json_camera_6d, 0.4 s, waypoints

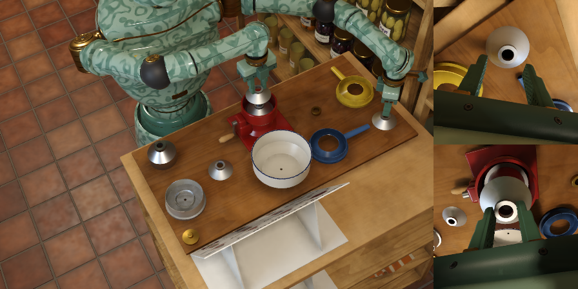R 126 -177 1756, 9 59 80, 88 -43 21, 30. L 545 -124 1825, 9 59 81, -29 79 -54, 50. Base. Camera 1533, -8 -58 -81
{"right": {"position": [0.126, -0.177, 1.756], "rotation": [-0.472, -0.686, 0.554, 0.877, -0.430, 0.214], "gripper": 0.030}, "left": {"position": [0.545, -0.124, 1.825], "rotation": [0.954, 0.179, -0.241, -0.285, 0.791, -0.542], "gripper": 0.050}, "base": [0.000, 0.000, 0.000]}

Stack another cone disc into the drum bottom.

{"right": {"position": [0.130, -0.154, 1.788], "rotation": [-0.477, -0.686, 0.549, 0.874, -0.434, 0.217], "gripper": 0.000}, "left": {"position": [0.545, -0.123, 1.825], "rotation": [0.955, 0.178, -0.237, -0.281, 0.795, -0.538], "gripper": 0.050}, "base": [0.000, 0.000, 0.000]}
